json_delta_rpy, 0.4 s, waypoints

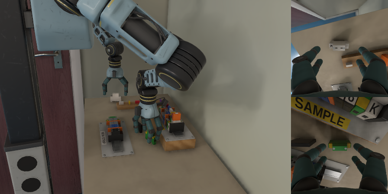R 308 -56 41, 0 0 -100, 24 -97 0, 65, tips 19 -40 131, 19 41 131, -19 41 131, -19 -43 131. L 289 348 63, 0 0 -100, 93 -37 0, 92, tips 18 54 131, 19 -54 131, -19 -53 131, -19 53 131. Base. Camera -5 -832 542, 34 86 -39, 94 -35 3

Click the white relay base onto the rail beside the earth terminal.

{"right": {"position": {"x": -0.2, "y": -0.5, "z": -11.9}, "rotation": {"roll": 0.2, "pitch": -0.3, "yaw": 0.2}, "grip": 0.47, "thumb": {"thumb_x": 0.0, "thumb_y": 6.7, "thumb_z": 0.1}, "index": {"index_x": 0.0, "index_y": -4.1, "index_z": 0.1}, "middle": {"middle_x": 0.0, "middle_y": -15.4, "middle_z": 0.1}, "ring": {"ring_x": 0.0, "ring_y": 18.3, "ring_z": 0.1}}, "left": {"position": {"x": 0.3, "y": 0.3, "z": -0.3}, "thumb": {"thumb_x": -0.1, "thumb_y": 0.0, "thumb_z": 0.0}, "index": {"index_x": 0.0, "index_y": 0.1, "index_z": 0.1}, "middle": {"middle_x": 0.0, "middle_y": 0.2, "middle_z": -0.1}, "ring": {"ring_x": 0.0, "ring_y": -0.2, "ring_z": -0.2}}, "base": {"forward": 0.2, "left": 0.0, "turn_left": 0.0}}
